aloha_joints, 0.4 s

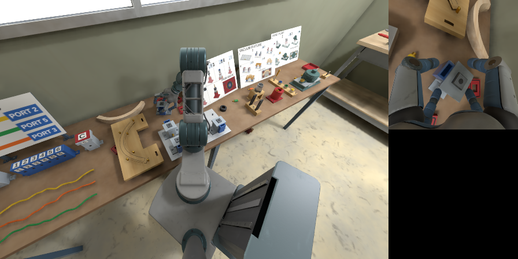R joints 55 -1 33 111 -44 28 24, 536 -306 898, 50 36 -79, 58 -81 0, 92, tips 0 -55 158, 55 0 158, 0 55 157, -55 0 158. Torso joints 585. Base. Head -55 55. Camera -19 104 1546, 33 -47 -82, -82 -57 0
[0.966, -0.010, 0.576, 1.931, -0.774, 0.488, 0.420, 0.57, 0.000, -0.055, 0.158, 0.055, 0.000, 0.158, 0.000, 0.055, 0.157, -0.055, 0.000, 0.158, 0.585, 0.000, 0.000, 0.000, -0.960, 0.963]

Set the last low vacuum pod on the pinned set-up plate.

[0.962, -0.011, 0.579, 1.931, -0.770, 0.482, 0.420, 0.49, 0.000, -0.046, 0.158, 0.046, 0.000, 0.158, 0.000, 0.046, 0.157, -0.046, 0.000, 0.158, 0.585, 0.000, 0.000, 0.000, -0.960, 0.963]
